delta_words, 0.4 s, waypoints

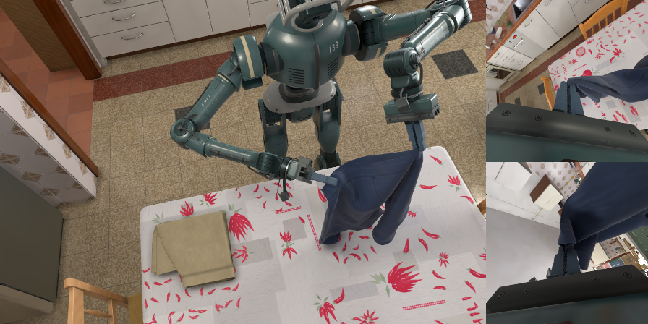R 151 956 494, 89 -14 -43, 30 89 34, 3. L 345 811 507, 25 74 -63, -75 56 35, 3. Base. Camera 1404, -9 85 51, 99 11 0

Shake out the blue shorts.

R left 12 up 16 near 7 tipnear 1 tipleft 12 close 2 L right 8 down 5 away 3 cw 8 tipright 4 open 2 B500500500
